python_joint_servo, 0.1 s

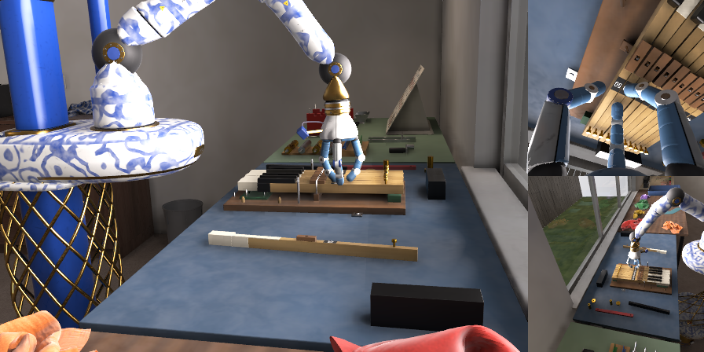R joints -19 51 -10 95 8 33 -82, 558 91 834, 5 -5 -100, 3 100 -5, 29, tips 0 -25 146, 17 12 145, -17 12 146. Torso joints 585. Base. Camera 680 -1158 1137, -24 94 -23, 97 23 -5
arm.servo_j([-0.334, 0.892, -0.172, 1.654, 0.140, 0.573, -1.429])
arm.gripper.move(0.029)
arm.move_thumb(0.000, -0.025, 0.146)
arm.move_index(0.017, 0.012, 0.145)
arm.move_middle(-0.017, 0.012, 0.146)
torso.move(0.585)
base.move(0.000, 0.000, 0.000)

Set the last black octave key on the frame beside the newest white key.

arm.servo_j([-0.332, 0.888, -0.172, 1.657, 0.139, 0.575, -1.431])
arm.gripper.move(0.034)
arm.move_index(0.021, 0.012, 0.146)
arm.move_middle(-0.021, 0.012, 0.146)
